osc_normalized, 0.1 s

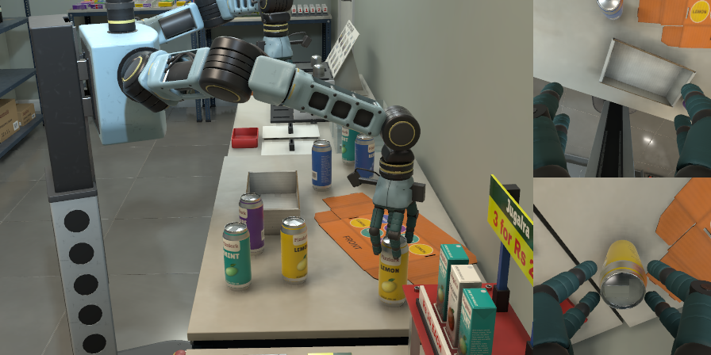R 433 -599 129, 0 0 -100, 76 66 0, 48, tips 19 -32 132, 19 32 131, -19 32 131, -19 -32 131. L 409 -49 298, 0 0 -100, 0 -100 0, 112, tips 19 66 131, 19 -66 131, -19 -66 131, -19 66 131. Base. Camera -139 -1582 699, 30 88 -36, 94 -33 -3

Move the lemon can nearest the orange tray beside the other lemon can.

[0.000, 0.000, 0.000, 0.000, 0.000, 0.000, 0.23, 0.000, 0.034, -0.002, 0.000, -0.034, 0.000, 0.000, -0.034, 0.000, 0.000, 0.034, 0.000, 0.000, 0.000, 0.000, 0.000, 0.000, 0.000, -1.00, 0.000, 0.000, 0.000, 0.000, 0.000, 0.000, 0.000, 0.000, 0.000, 0.000, 0.000, 0.000, 0.000, 0.000, 0.000]
